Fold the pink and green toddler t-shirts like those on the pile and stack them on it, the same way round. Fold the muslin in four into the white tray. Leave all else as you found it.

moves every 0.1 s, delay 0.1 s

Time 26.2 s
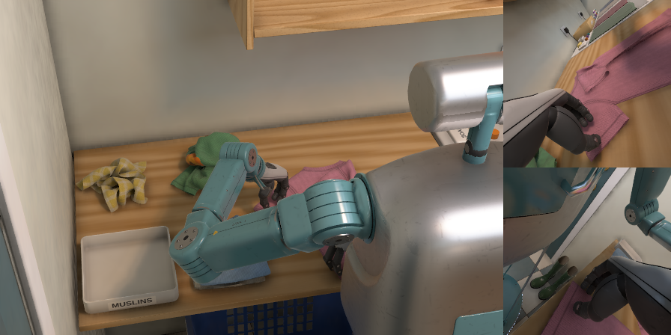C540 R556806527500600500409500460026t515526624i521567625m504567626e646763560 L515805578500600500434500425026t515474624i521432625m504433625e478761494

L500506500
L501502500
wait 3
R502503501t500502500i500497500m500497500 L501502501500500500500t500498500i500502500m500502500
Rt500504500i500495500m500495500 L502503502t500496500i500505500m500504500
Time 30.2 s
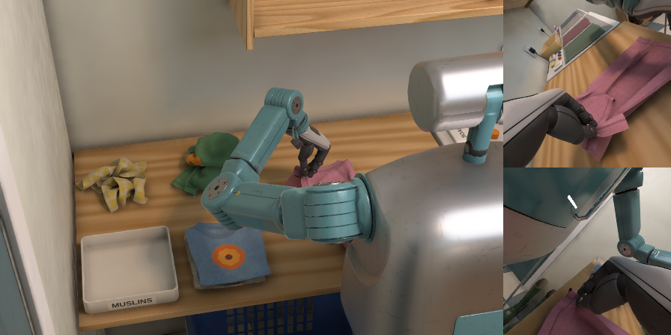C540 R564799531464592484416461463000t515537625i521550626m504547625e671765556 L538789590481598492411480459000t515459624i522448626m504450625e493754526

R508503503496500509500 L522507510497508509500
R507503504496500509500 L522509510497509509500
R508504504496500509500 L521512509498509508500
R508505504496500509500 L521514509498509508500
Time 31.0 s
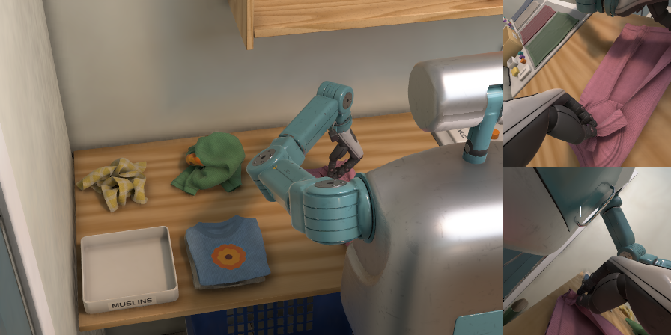C540 R570802533442577474429436469000t516538624i522551626m504546624e683772544 L554798598456590493412456485000t515459624i522448626m504450625e516749541

R502503501499500502500 L505507502500503502500
L502503501
hold
hold
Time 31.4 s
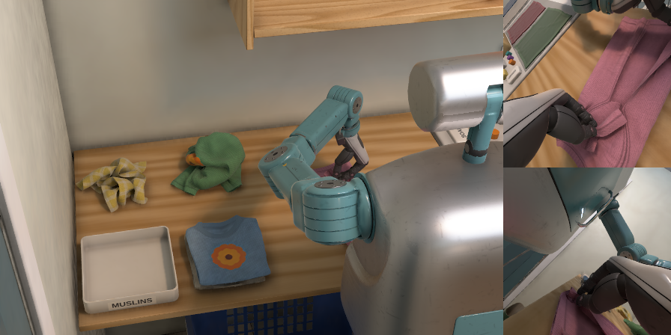C540 R571803534439574472432433470000t516538624i522551626m504546624e683774541 L557802599453588494413453489000t515459624i522448626m504450625e520749543

hold
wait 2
R500501500502500495500t503531485i497478489m501493495 L500500501501500495500t504472486i497520490m501508496
R501501500504500490500t501515494i499493496m501504499 L501501501502500489500t502488494i498506496m500498499
R501500501505500489500t500496499i500510500m501516502e500479526 L502501501502500486500t501508499i499488500m500487500
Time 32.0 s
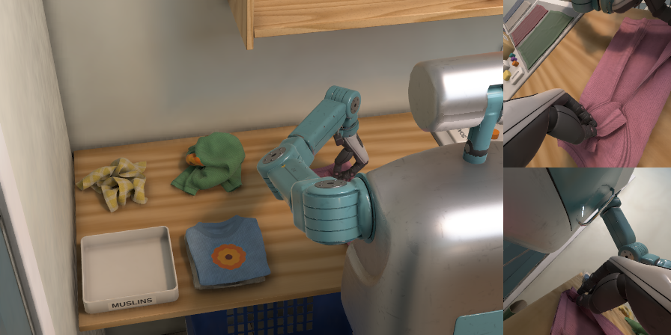C540 R571804534443578474429437469000t515538624i522551626m503546624e683773542 L557802599457590495410457489000t515459624i522448626m504450625e520750542

R502500501505500489500t500488500i499515500m501519502 L503501502501500487500t500515501i499486500m500484501
R504500501505500488500t500485501i499516500m501517501 L505500503501499487500t501518502i500485500m500485501
R504500501505500488500t500490501i500509500m500508500 L505501502502498487500t500510501i500493499m500493500
R504500502505500488500t500497500 L505501502502498487500i500498500m500498500
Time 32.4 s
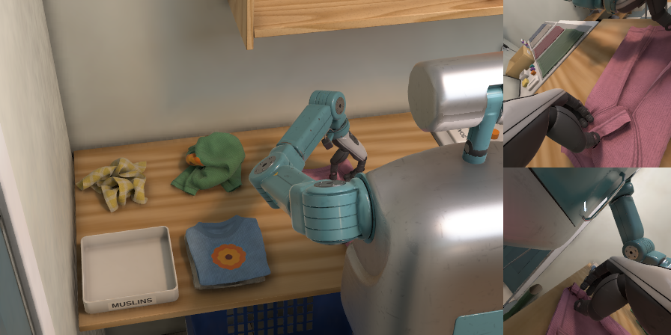C540 R573804534457588480419453464025t515527624i521567626m504567625e682764552 L560802600476597497404476487025t515473624i521433626m504433625e516753539

R505500502505499488500i500499500 L506502503502498487500
R507500503505500488500 L508502504502498487500
R508500503505500489500 L509502503502497488500
R509499504504500491500 L510500503501497491500
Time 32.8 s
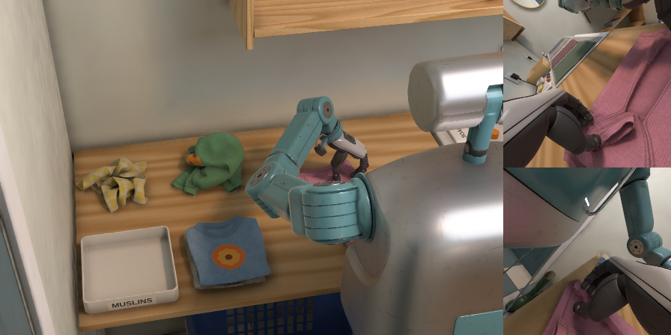C540 R576804536473595488413470461027t515526624i521567626m504568625e680759558 L563803602495600500402495483027t515474624i521432626m504432625e514757536

R511497506503501492500 L511499504501496493500
R516493511503503491500 L512496504502493494500
R520488515504506489500 L510493504502489494500
R520480521503511490500 L504487502501486496500
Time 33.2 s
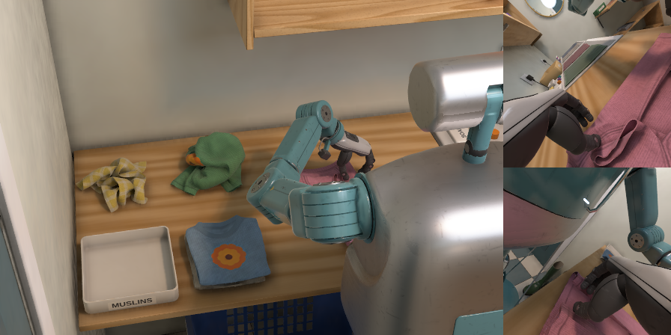C540 R582802540485599493409484463027t515526624i521567626m504568625e680755560 L568802603506600502403506475027t515474624i521432626m504432625e515760534

R518474525502515491500 L498483500500484498500
R514474527502516492500 L495482499500483500500
R510478528502517493500 L493483499500483500500
R507484527501518496500 L491486498499483501500
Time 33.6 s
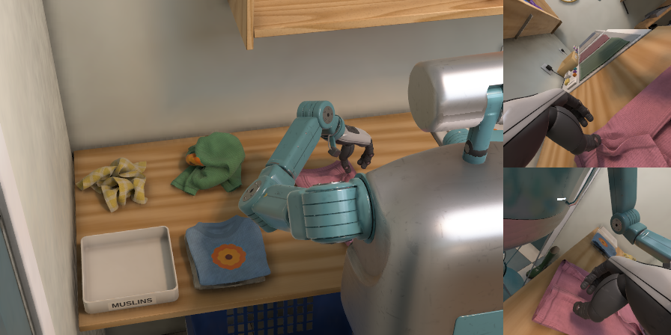C540 R589792551497600499402497483027t515526624i521567626m504568625e685747562 L568795603507600504412508453027t515474624i521432626m504432625e510762531

R504489527500518498500 L487488497498483502500
R503492527500519499500 L484488496498484502500
R501493527500519500500 L479489495498484502500
R500494526500519500500 L474491493498483502500e481498490
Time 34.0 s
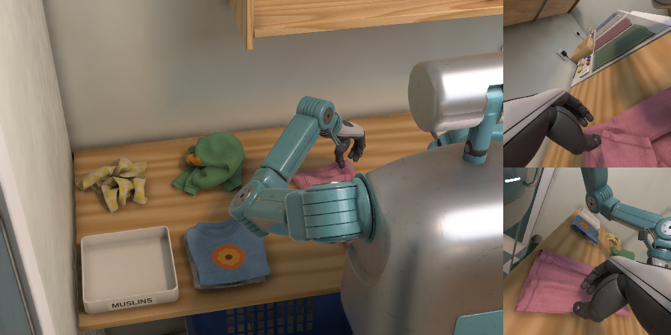C540 R591787562500600499401500511027t515526624i521567626m504568625e687744563 L562790602504600503426505433027t515474624i521432626m504432625e506763528

R499496527500518500500 L472492492498483502500
R498497527501518500500 L469493491498484502500
R498498525501517500500 L469494492498485501500
R498498519500513500500 L475496493499489501500
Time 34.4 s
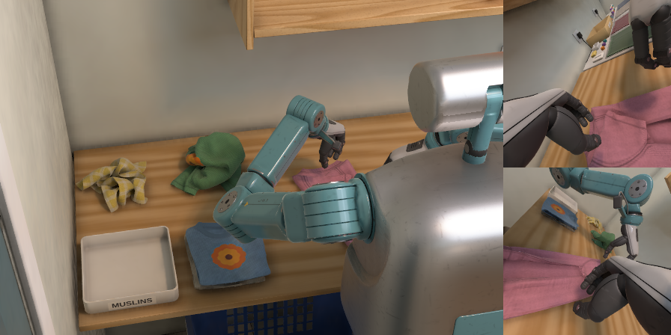C540 R590786574500600499407500537027t515526624i521567626m504568625e686744563 L549786598501600501445502416027t515474624i521432626m504432625e498762523

R498499512500508500500e495498503 L483498495499493501500
R498500506501504500500e497497502 L492499498
hold
R500500500 L500500500500499500500
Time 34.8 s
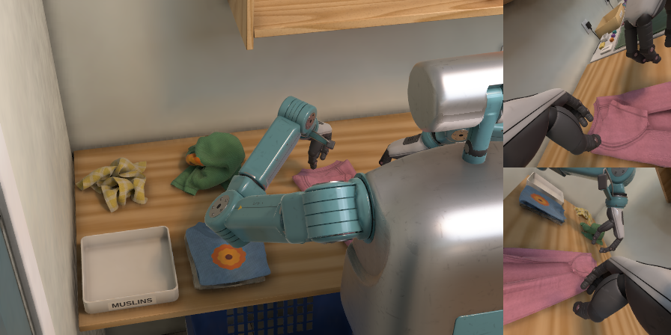C540 R590785578500600500412500547027t515526624i521567626m504568625e684743564 L543785596500600500453500412027t515474624i521432626m504432625e494762519

hold
hold
B499500501
B495497511
B488492527
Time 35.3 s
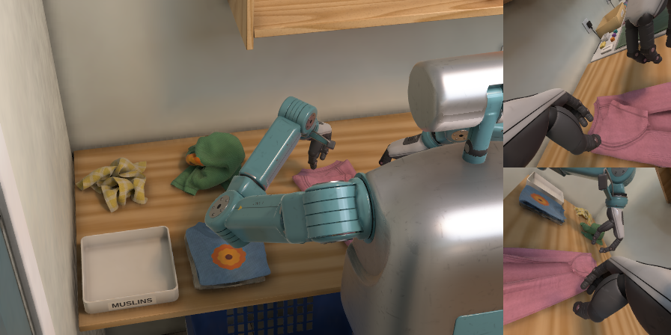C540 R590785578500600500412500547027t515526624i521567626m504568625e684743564 L543785596500600500454500411027t515474624i521432626m504432625e494762519

B480488544
B475485554
B474484556
B477486550
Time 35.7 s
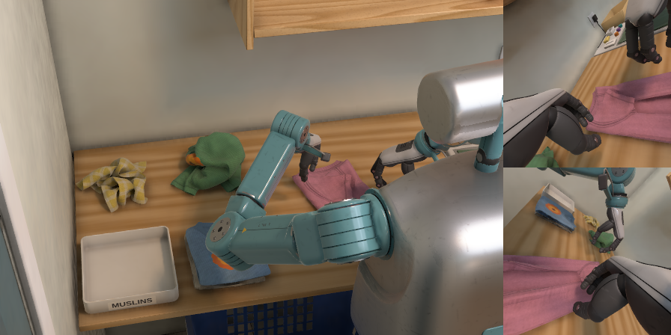C540 R583785570500600500407500536027t515526624i521567626m504568625e679743567 L535785582500600500465500406027t515474624i521432626m504432625e495762499

B484490537
B492495519
hold
hold
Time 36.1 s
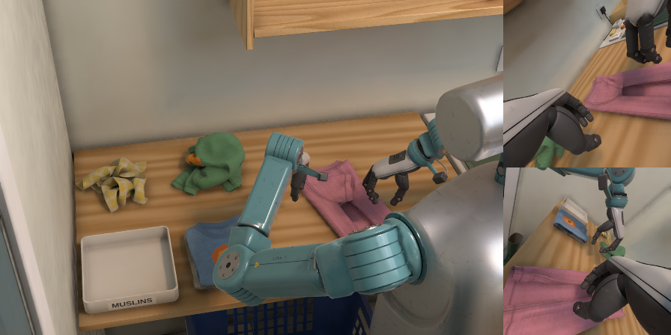C540 R579785561500600500403500525027t515526624i521567626m504568625e673743570 L529785567500600501476501403027t515474624i521432626m504432625e499762481

hold
hold
hold
hold
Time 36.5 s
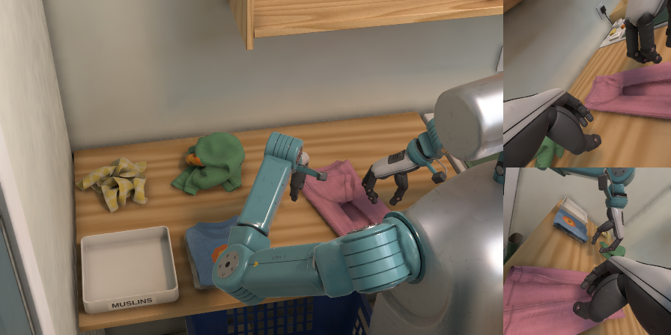C540 R579785561500600500403500525027t515526624i521567626m504568625e674743570 L529785568500600500475500403027t515474624i521432626m504432625e499762481

R502501499500502500500t500496500i500504500m500504500 L505500495500499500500t500504500i500496500m500496500
R504501497500503500500 L511501489500498500500
R507503494500506500500 L518502481500497500500t500503500
R509505492500508500500 L525503475500496500500
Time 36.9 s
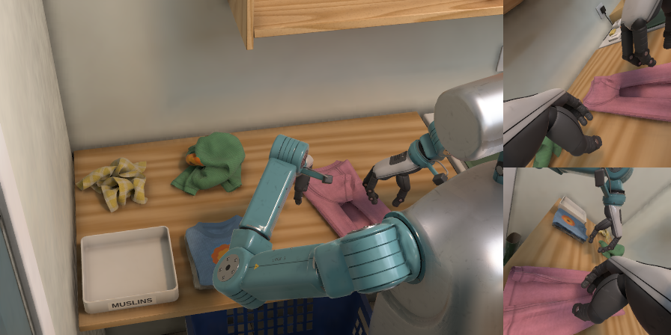C540 R580786561500600500404500528033t515523624i521570626m504571625e674744569 L532785565500600500477500403033t515477624i521429626m504429625e499763480

R510506490500509500500 L529505472500495500500
R511507490500509500500 L529507473500494500500
R511509490500509500500 L529509474499495500500
R511510490500509500500 L529510475499495500500
